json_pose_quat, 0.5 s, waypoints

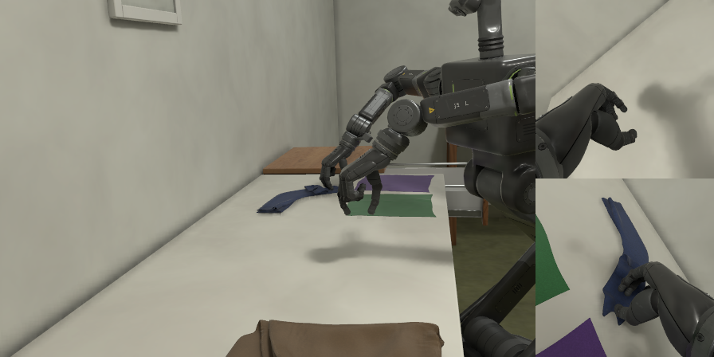R 351 -386 797, 0 0 -100, 100 6 0, 22, tips 15 28 124, 24 66 125, 6 65 125, -10 40 66, -21 39 59. L 534 265 903, 0 1 -100, -93 38 0, 22, tips 16 -21 124, 15 -73 125, 6 -43 74, -10 -40 66, -21 -39 59. Base. Camera 962 1309 1227, -21 -95 -21, -97 23 -7
{"right": {"position": [0.351, -0.386, 0.797], "rotation": [0.002, -0.687, -0.726, 0.001], "gripper": 0.022, "thumb": [0.015, 0.028, 0.124], "index": [0.024, 0.066, 0.125], "middle": [0.006, 0.065, 0.125], "ring": [-0.010, 0.040, 0.066], "little": [-0.021, 0.039, 0.059]}, "left": {"position": [0.534, 0.265, 0.903], "rotation": [0.004, -0.557, 0.830, 0.001], "gripper": 0.022, "thumb": [0.016, -0.021, 0.124], "index": [0.015, -0.073, 0.125], "middle": [0.006, -0.043, 0.074], "ring": [-0.010, -0.040, 0.066], "little": [-0.021, -0.039, 0.059]}, "base": [0.000, 0.000, 0.000]}

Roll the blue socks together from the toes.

{"right": {"position": [0.351, -0.387, 0.793], "rotation": [-0.003, -0.688, -0.726, 0.000], "index": [0.023, 0.065, 0.126], "middle": [0.006, 0.066, 0.126], "ring": [-0.010, 0.041, 0.066]}, "left": {"rotation": [0.003, -0.557, 0.830, 0.001], "thumb": [0.015, -0.021, 0.124], "index": [0.015, -0.072, 0.125], "ring": [-0.010, -0.040, 0.065]}}
